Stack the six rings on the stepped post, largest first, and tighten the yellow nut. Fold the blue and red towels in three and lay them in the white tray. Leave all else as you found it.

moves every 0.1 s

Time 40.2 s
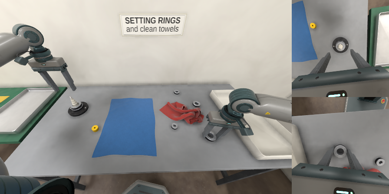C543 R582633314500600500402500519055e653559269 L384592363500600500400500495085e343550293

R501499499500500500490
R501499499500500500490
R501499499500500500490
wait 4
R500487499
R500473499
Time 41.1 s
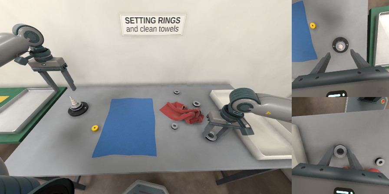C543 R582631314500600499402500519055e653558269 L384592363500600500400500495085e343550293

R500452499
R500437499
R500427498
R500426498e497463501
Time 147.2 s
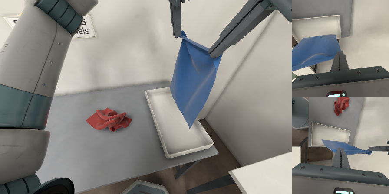C543 R543528323488589544478454586002e629496276 L530528375531590531472477593002e435506340

hold
hold
hold
L499500500
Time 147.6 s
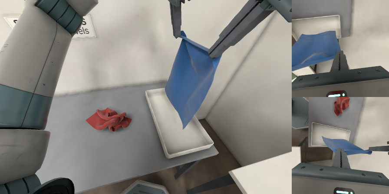C543 R543528323488589544478454586002e629496276 L530528376531590531472477593002e435506340

hold
hold
hold
hold
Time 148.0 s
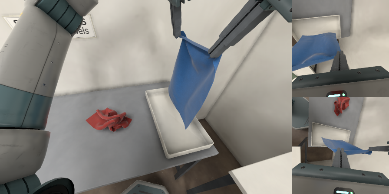C543 R543528323488589544478454586002e629496276 L530528376531590531472477593002e435506341

hold
hold
hold
hold
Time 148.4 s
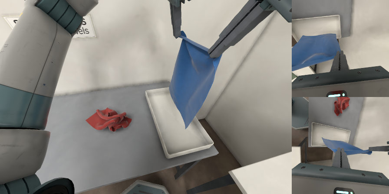C543 R543528323488589544478454586002e629496276 L530528376531590531472477593002e435506341

hold
hold
hold
hold
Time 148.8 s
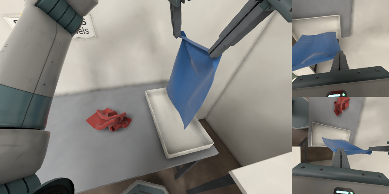C543 R543528323488589544478454586002e629496276 L530528376531590531472477593002e435506341

hold
hold
hold
hold
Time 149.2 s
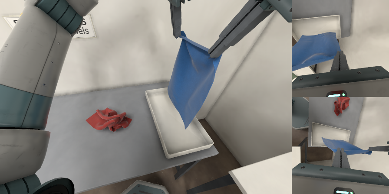C543 R543528323488589544478454586002e629496276 L530528376531590531472477593002e435506341

hold
hold
hold
hold
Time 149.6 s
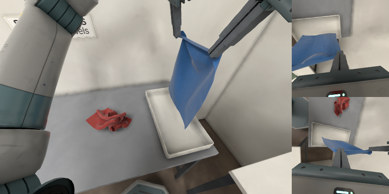C543 R543528323488589544478454586002e629496276 L530528376531590531472477593002e435506341

hold
R511501500500501499500 L510501502
R524503502499502497500 L523503504500501500500
R538508503498503496500 L538506507499501500500
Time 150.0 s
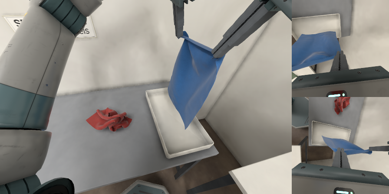C543 R547528324490589544478455587002e631497275 L534528376531590531473477594002e438506341

R543514504496503495500 L545510508499501501500
R532525502492503495500 L535521506496501504500
R515534499489502496500e505515508 L518532503494500507500
R497541497486501497500e496512517 L499540500492500509500
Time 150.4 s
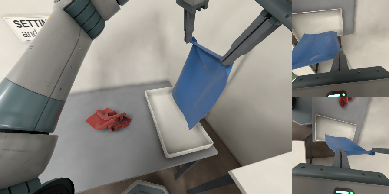C543 R556535325494592539479461590002e634503274 L544534378528592526475480595002e450508341

R485542495486500498500e491510522 L487543498491500510500
R475540493486500499500e485507527 L476541496491500510500
R468538490487500499500 L468539493492499509500
R463535489488500499500 L461536491493499509500e478516509
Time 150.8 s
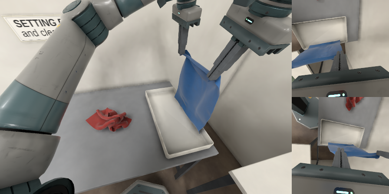C543 R549549323496597523478476595002e630504281 L538548377517597516476488596002e451514343

R460534488488500499500 L457535490493499509500
R458533488489500499500 L455533490493500509500
R458533488489500499500 L455533490492500508500e472512506
R458532488490500499500 L455532491493500508500e469506503
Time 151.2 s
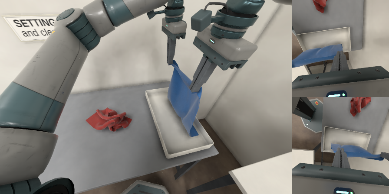C543 R537559320497599512478488597002e621505292 L525559374508599509477494597002e443518346

R460531489490500499500 L457531491493500507500e469505502
R475534491492500499500 L473534494495500506500e484512504
R494540495494500499500 L493539498496500504500
R513545500496500499500 L512544502
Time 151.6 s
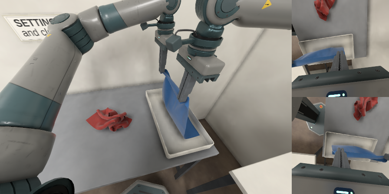C543 R530570319498600504478495597002e614508300 L518570372503600502478498597002e437521347

R526547503e523533501 L525546505
R531548504e527535497 L530547506499500501500
R532548503498500499500e528536495 L531547506500500501500
R532548503e527536493 L531547506
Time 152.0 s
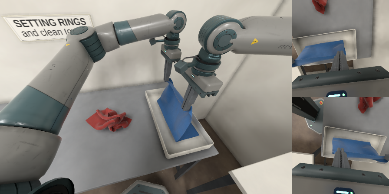C543 R539585321498600502477497597002e621518300 L527585374501600501478500598002e444529349

R532548504e526536492 L531547507500499501500
R532548504498500499500e526535490 L531548507
R532548504 L531547507
R527548503 L526547506500500500500
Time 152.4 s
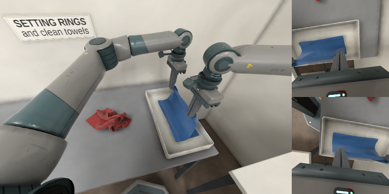C543 R549600323499600501477499597002e629529297 L537600376500600499477501597002e455538349

R519547501499501499500 L518546504
R500543497 L499542500
R482538493 L480538496501500500500
R467535490 L466534493
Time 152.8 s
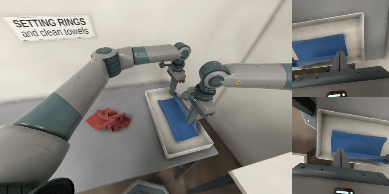C543 R549613323500600501478499598002e630538298 L537614376500600500478500597002e457546350

R461533489 L460532492
R459533488e469518530 L459532490
R460532488 L460531491
R465529488 L464528491
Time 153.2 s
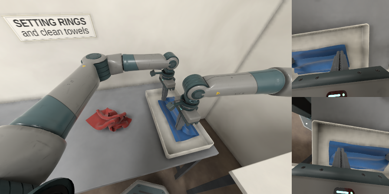C543 R537624321500600501478499598002e621543307 L525624373500600500477500597002e444552352

R470525490 L469524493
R479522492 L478520495
R486518494 L485517496
R493513495 L492511498
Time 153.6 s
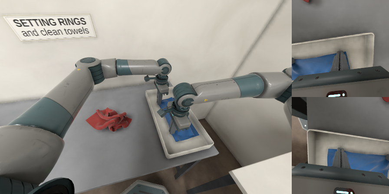C543 R531630319500600501478499598002e614548313 L518631372500600499478501597002e436557352

L496506499
hold
R499501496
R499501496
hold
R500501495 L498501501
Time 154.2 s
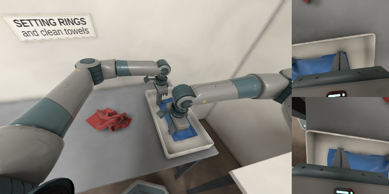C543 R530631319500600501478499598002e613549313 L518631372500600500478501597002e435558352

R500501492 L497501504
R501501489499500500515 L496501507500500500515
R502501487499500500512 L496501509501500500512
R502501487499500500511 L496501510501500500517
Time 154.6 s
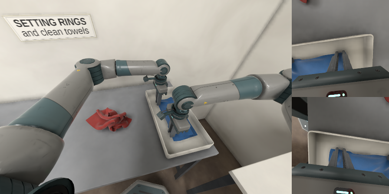C543 R530631317500600501478499598018e614549313 L517631374500600499478501597015e435558352

R502500488 L496501509
R501500490499500500514 L497501507500500500514
R501500493 L498501505
hold
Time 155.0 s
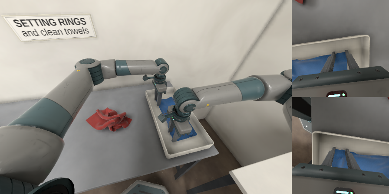C543 R531631314500600500478500598042e614550313 L517632376500600499478501597042e435558352

hold
R500494498 L500494499
R500483498 L500483499
R500467499 L500466499
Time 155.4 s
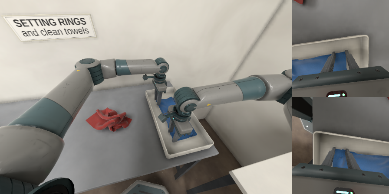C543 R531630314500600500478500598042e615549312 L517630377500600499478501597042e435557352

R499450499e501465495 L500450499
R499439499e503456492 L499438498
R499433499e502453490 L499433498
R500438499e501457489 L499437499
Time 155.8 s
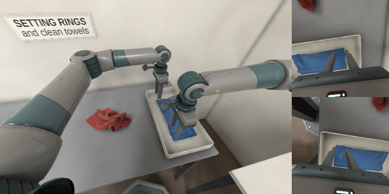C543 R531613314500600500478500598042e615536310 L517613377501600500478500597042e435548352

R500448499e500468491 L499447499
R500463499e500478493 L500462499500500501500
R500479499
R499490499 L500490499
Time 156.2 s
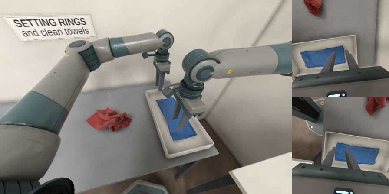C543 R531599314500600500478500598042e615527308 L517599377500600500478500597042e436540351

hold
hold
hold
hold
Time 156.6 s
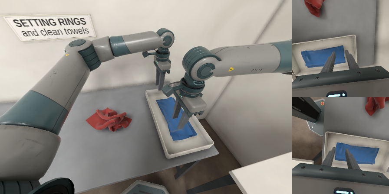C543 R531598314500600500478500598042e615526307 L517598377500600500478500597042e436540351

B497505504
B492514511
B486524518
B481533525
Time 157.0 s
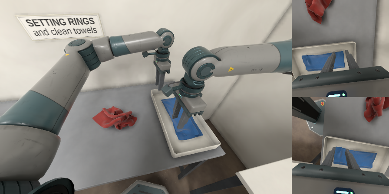C543 R530598313499600500478500598042e616526307 L516599376499600500478500597042e438539352

B476540532
B472547538
B468552542
B466555545
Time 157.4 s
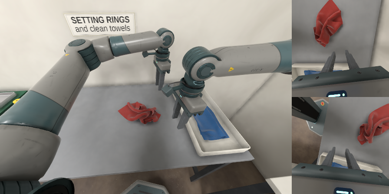C543 R531598313499600500478500598042e615526307 L516598376500600500478500597042e435539350

B465557546
B465557546
B465556545
B467552543
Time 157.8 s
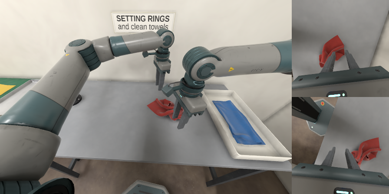C543 R531598314500600500478500598042e620526306 L517598376500600500478500597042e442540353

B471547539
B475541534
B480534527
B486525520
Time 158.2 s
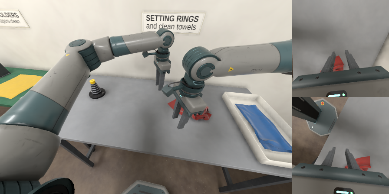C543 R532598314500600500478500598042e619526307 L517598377500600500478500597042e440540352

B492515512
hold
hold
hold
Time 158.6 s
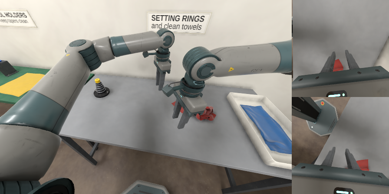C543 R531599314500600500478500598042e615526307 L517599377500600500478500598042e436540351

hold
hold
hold
hold
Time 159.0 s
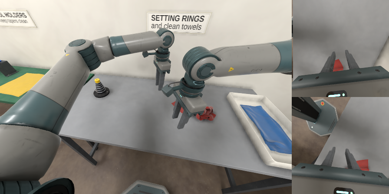C543 R531598314500600500478500598042e616526307 L517598377500600500478500597042e436540351

hold
R507492498 L510500498500490500540
R516485496 L521501498500479500540
R533480493 L532506497500468500540
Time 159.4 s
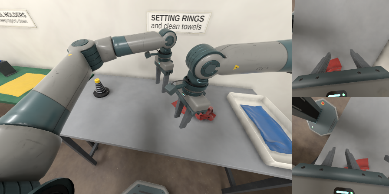C543 R534596313500600500478500598042e617525306 L520599376500600499465500594095e439540351

R549481490 L538510497500462500538
R563485487e556504449 L541515496501459500500
R572489486 L542518496501458500500
R577493485 L541520496501458500500e541508495
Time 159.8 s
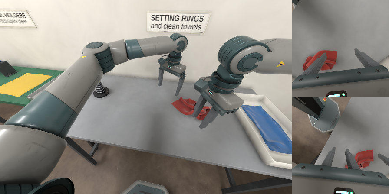C543 R554591310499600500478500598042e633526291 L533604376499600500428500569120e451541350

R578496484 L539521497501458500500e541510494
R579499484 L534521497501461499500e535509494
R578500484 L527520498500466499500
R574502485 L517515498500477499500
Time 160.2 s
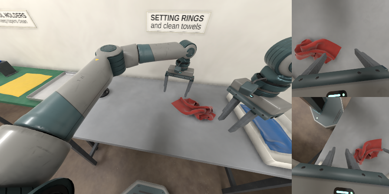C543 R579591305499600500478500598042e651533267 L544610375500600500406500534120e462544349

R567502487e528522436 L508508499500487499500
R554502489e520516448
R541501491500500498500
R525501495
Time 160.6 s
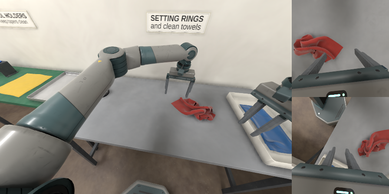C543 R595592302499600500478500598042e659539248 L545612375500600500404500527120e464545349

R513500497
hold
hold
L499498499
hold
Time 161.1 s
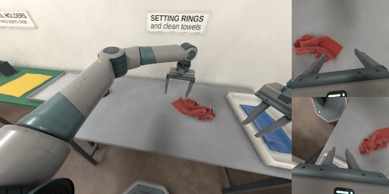C543 R599592302500600500478500598042e660541246 L545612375500600500404500527120e464545349

hold
hold
R497499500
L498498499
hold
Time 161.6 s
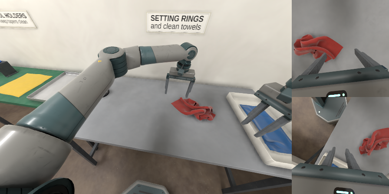C543 R598592302500600500478500598042e659540246 L545612375500600500404500527120e464545349

hold
L499499499
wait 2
L500510498500500500460
L501522497500500500460
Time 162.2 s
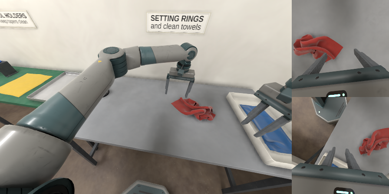C543 R598592302500600500478500598042e659540246 L545614375500600500404500527099e464545349

L502535496500501500460
L502541495500501500460
L501542496500501500461
L501537497
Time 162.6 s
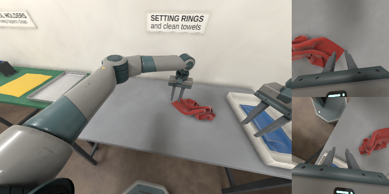C543 R598592302500600500478500598042e659540246 L546626374500600499404500528036e465553349

L499530498
L499522498
L500513499
L501506499501500500494
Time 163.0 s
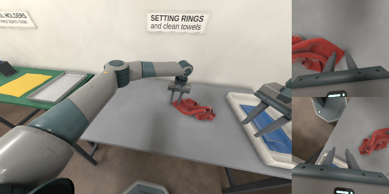C543 R598592302500600500478500598042e659540246 L547633374500600500404500528030e465558349

L501502498
L501502498500500500490
L502502498
L502502498500500500490
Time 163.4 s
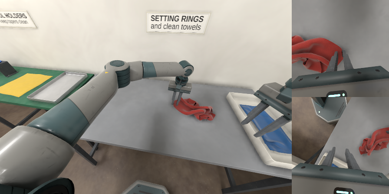C543 R598592302500600500478500598042e659540246 L547633374500600500404500528010e466558349

L502502498500500500490
L501502498500500500495
L501502498500500500495
L500502497
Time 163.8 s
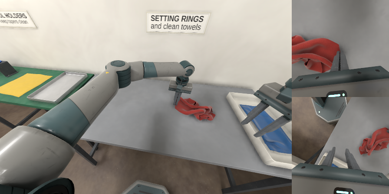C543 R598592302500600500478500598042e659540246 L548633374500600500404500528003e467559348

L500501498
hold
L499501499
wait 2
R506493498 L502489498501499498500
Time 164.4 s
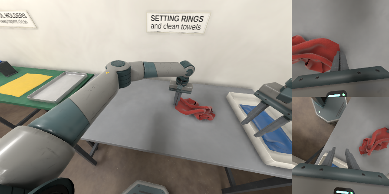C543 R598592302500600500478500598042e659540246 L548633374500600500404500528003e467558348

R515489496 L505476496502498497500e498485501
R530489493 L511455494503496495500e496473500
R543493490e507511464 L514439491504495493500e496466501
R551500489 L518427489504494491500e496461499
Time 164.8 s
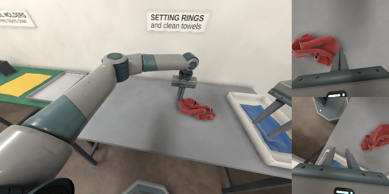C543 R608589300500600500478500598042e661542239 L552619372505600504403504524003e466551349

R553504489 L519420489505494490500e497459498
R546507490 L519418489505494490500e499458496
R536506492 L519417489505494490500e500456493
R522504495 L517416490505494490500
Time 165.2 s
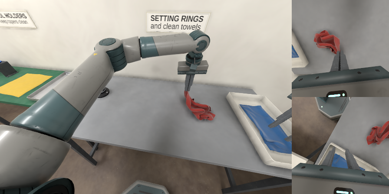C543 R622592298499600500478500598042e662546227 L558594369516598510403514518003e464538348

L516416490505494490500
L515416491506494488500
R500499499 L514416492507495486500
L512416493507495485500e490461490
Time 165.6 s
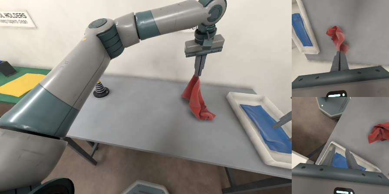C543 R624592297500600500478500598042e662547225 L564567366527594518404525513003e463524345

L510416494507495485500e489462489
L509416494507495485500e490461487
L509416494507495484500
L508415494507495484500
